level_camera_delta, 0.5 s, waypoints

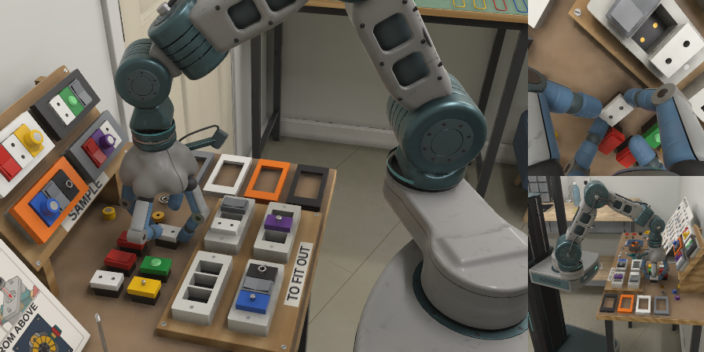R -149 570 659, 0 100 1, -28 1 -96, 48, tips 0 -33 129, 28 0 159, 0 34 127, -27 0 159. Base. Camera 1453, 0 58 81, 100 0 0

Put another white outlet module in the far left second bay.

R500489500500500500501t500500500i494500498m500499500r507500498 B500500500
